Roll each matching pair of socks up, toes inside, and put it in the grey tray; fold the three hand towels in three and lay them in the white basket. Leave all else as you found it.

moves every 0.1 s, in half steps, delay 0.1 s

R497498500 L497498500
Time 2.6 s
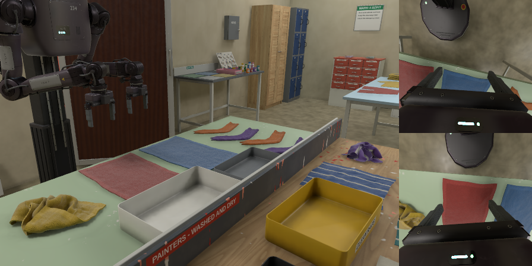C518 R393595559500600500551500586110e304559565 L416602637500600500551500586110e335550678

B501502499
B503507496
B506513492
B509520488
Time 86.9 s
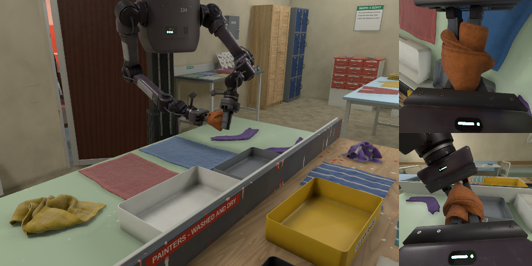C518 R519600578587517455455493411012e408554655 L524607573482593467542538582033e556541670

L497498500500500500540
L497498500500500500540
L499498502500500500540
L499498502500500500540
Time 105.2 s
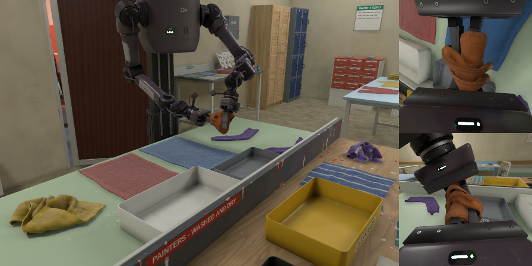C518 R521601577587517455455493411011e410555655 L524607573483593467542537583019e556541669

L499498502498500499494
L498500503500500500495
hold
hold
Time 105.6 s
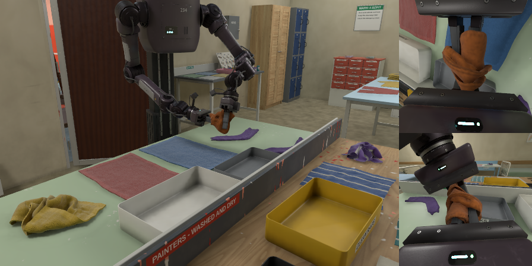C518 R521601577587517455455493411011e410555655 L524607573483593467542538583008e556541670

R497498500493498503500
R497498500486496505500e488504486
R494496501479496509500
R493496503472496514500
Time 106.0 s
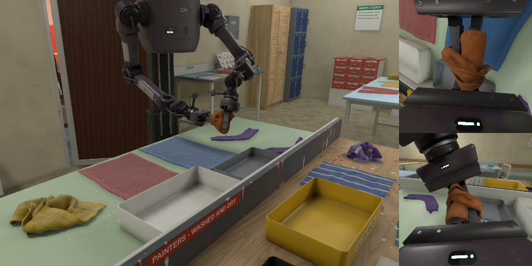C518 R521601577588517455457486411011e408555654 L524607573483593467542538583008e556541669

R495498504468494517500
R493498503467494515500
R493498503465494517500
R493498503467494518500
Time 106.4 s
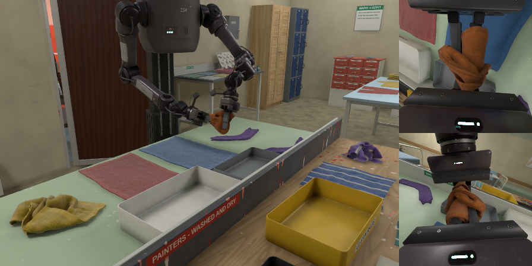C518 R520601578587517455464460416011e405556652 L524607573483593467542538583008e556541670

R495496504468492517500
R493496503465492517500
R494498505465494517500
R492498504467494515500
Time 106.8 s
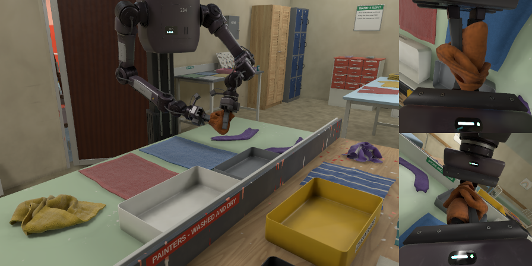C518 R519600578588517455476435428011e401556649 L524607573483593467542538583008e556541670

R494498505467494515500
R493498503467494518500
R493498503467494518500 L499496502
R492498504465492517500e482502477 L499494502
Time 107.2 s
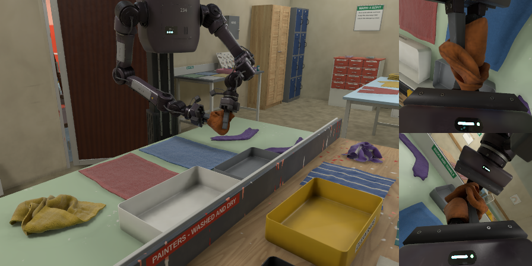C518 R518600578587517455489416446011e398556647 L524607573483593467542538583008e556541670

R494498505465492517500e483500475 L497492500
R493498503467494518500 L497490500
R493498503468494517500 L497490500
R494498505467494515500 L499492502
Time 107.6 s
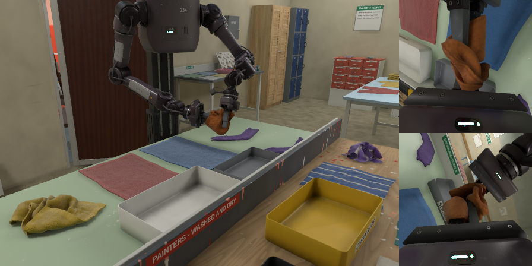C518 R517600579588517455503405470011e394556643 L524605573483593467542538583008e557541669

R495498504465494517500 L499490502
R495498504467494518500 L499490502
R493498503467494518500 L499492502
R492498504467492515500 L499492502
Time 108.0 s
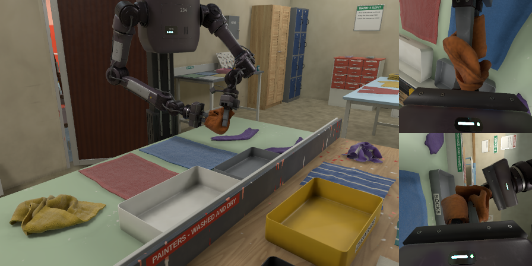C518 R516600580587517455517402495011e392555640 L524604573483593467542538583008e557541669

R495496504467492515500 L499490502
R495498504467494518500 L499490502
R495498504465494517500 L499490502
R492498504465494517500 L499490502
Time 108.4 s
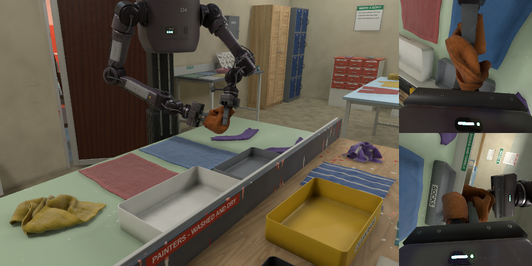C518 R515599580588517455529407521012e389555637 L524602573483593467542538583008e557540669

R495498504467494518500 L497490500
R496498502468494517500 L497492500
R496498502467492515500 L499492502
R496498502465494517500 L499490502
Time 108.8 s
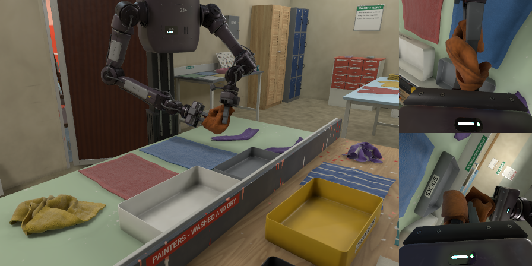C518 R514599581588517455539420546012e388555633 L524600573483593467542538583008e557540669

R499500502467494518500 L499490502
R499498502467494518500e497500473 L499490502
R499498502465492517500 L499490502
R499500502465492517500 L499490502
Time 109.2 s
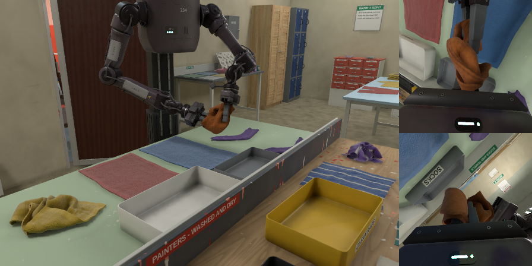C518 R514599581588517455546441566011e386554629 L524598573483593467542538583008e557540668

R499500502467494515500 L497490500
R499498502468494517500 L499492502
R499498502467494518500 L499492502
R499498502465494517500 L499490502
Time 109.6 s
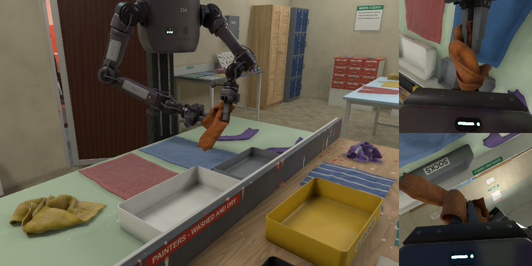C518 R514599580588517455548466581011e386554625 L524597573483593467542538583008e558540668

R499498502465494517500 L499490502
R499498502465494517500 L499492502
R499498502468494517500 L499492502
R497500500468494517500 L498490503
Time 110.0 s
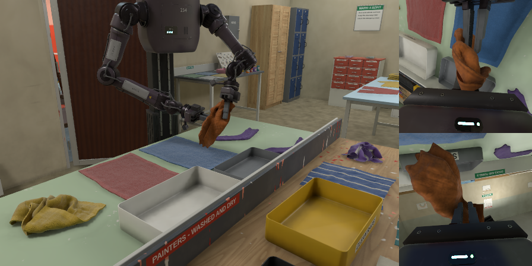C518 R514599581588517455547495588011e386554622 L524595573483593467542538583008e558539667

R499498502469494515500 L496490502
R499498502472494514500 L497492500
R499498502480496510500 L499494502
R499498502488498506500 L499496502
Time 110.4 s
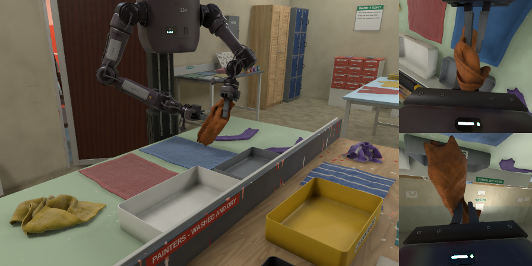C518 R514599580588517455542520589011e386553619 L524594573483593467542538583008e558539667

hold
L499498502
hold
hold
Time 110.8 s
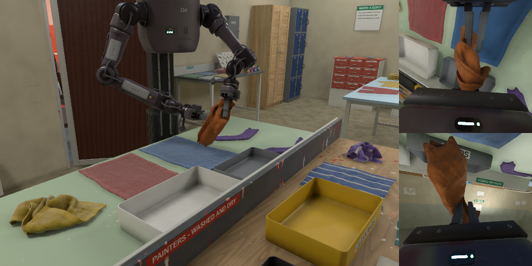C518 R514599581587517455541523588011e386553619 L524593573483593467542538583008e558539667

hold
hold
hold
hold
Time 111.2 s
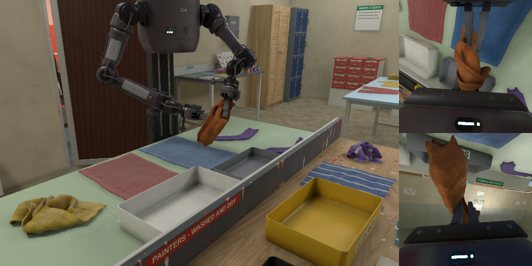C518 R514599581587517455541523588011e386553619 L524593573483593467542538583008e558539667

hold
hold
hold
hold
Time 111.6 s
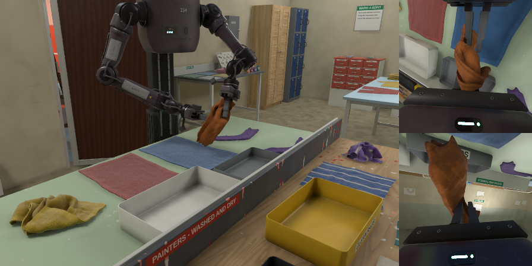C518 R514599581587517455541523588011e386553619 L524593573483593467542538583008e558539667

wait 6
R496500502492498504540
R492500501487496508540
R488498503479496512540
R485496504474494516540
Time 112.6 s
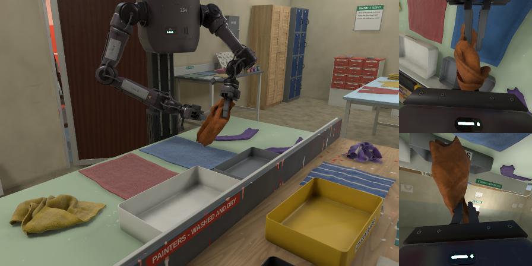C518 R513599581588518455538531587011e385553618 L524593573483593467542538583008e558539667

R484498505472494519540
R481498506470494518540
R482498504470492518536
R484498505469492519500
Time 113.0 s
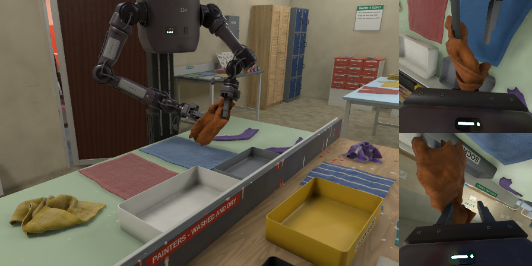C518 R509599582587520455528554579064e382551615 L524593573483593467542538583008e558539667

R484496505469492519500 L499496502
R482498504469492519500 L499494502
R482498504469492519500 L499490502497500500500
R484498505472492519500 L499486502
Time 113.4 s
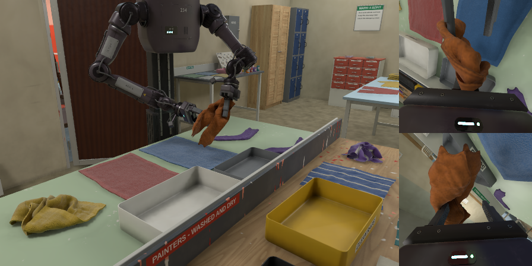C518 R506599582587522456514575565080e379549612 L524593573483593466542538582008e558539667

R484498505472492519500 L499484502497500500500
R482498504469492519500e492488480 L500482500496500499500
R483498507469490519500 L499484502
R482498504470490518500 L499484502497498500500
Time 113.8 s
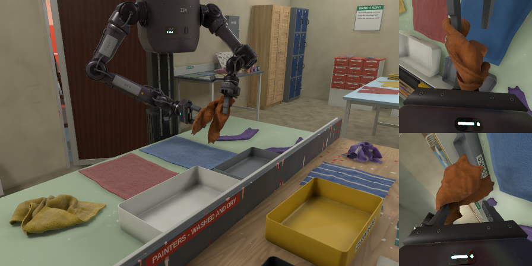C518 R502599583586525456498589546080e376546609 L524589573483592464542540581008e559538668

R484498505470490518500 L500484500
R484498505470490518500 L499484502497500500500
R484498505470490518500 L499484502496500499500
R484498505470490520500 L499484502496500499500
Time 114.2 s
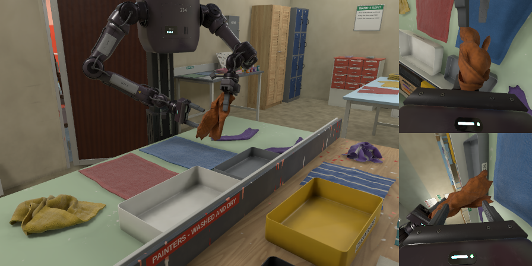C518 R499599584586527456482595524080e374544606 L524586573483591462542542581008e559538668

R489498505470490520500 L499484502
R496500502470490518500 L499484502497500500500
R499500502470490518500 L500484500
R500500503472490519500 L500484500497498500500
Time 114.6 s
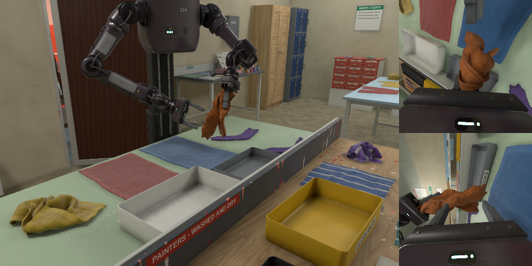C518 R497599584585530456467594500080e373542604 L524583573483590460542543580008e560538668

R500500503472488519500 L497482500494498501500
R499500502470488518500 L498484503
R498500503470488518500 L499484502497500500500e511490498
R499500502472488519500 L500482500496500499500e517484497
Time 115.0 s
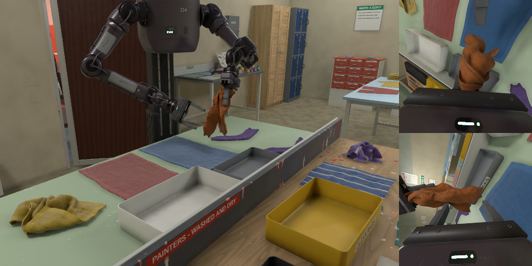C518 R497599584584532457455586476080e373541601 L524580572483589458541545579008e560537669

R500498500472488519500 L499484502e516484499
R500500503472488519500 L499484502497500500500e513486499
R499500502470488518500 L500484503497500500500
R499498502470486518500 L499484502497500500500
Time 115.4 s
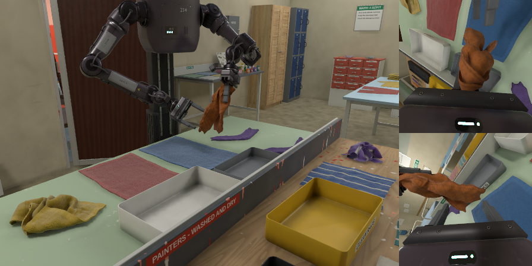C518 R497599584583535457446571453080e374540599 L524576572483588456541547578008e564534669

R498500503472486519500 L497482500496500502500
R499500502472488519500 L497482500494500501500
R499500502472488519500 L499484502
R499498504472486519500 L500486503497498500500
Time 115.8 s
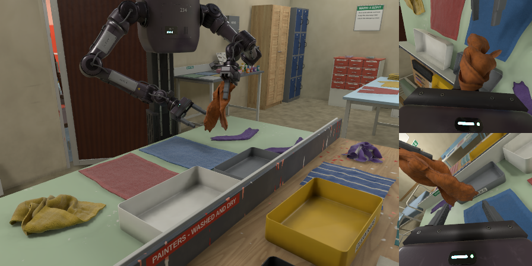C518 R497599584582537457443550434080e375540597 L524573572483587453540549577008e565533669

R499498502472486519500 L500484500497498500500e507492497
R499500502471486516500 L499484502497500500500e512486497
R499502502473484517500 L499484502496500499500e513484499
R499500502472484519500 L499484502e510486500
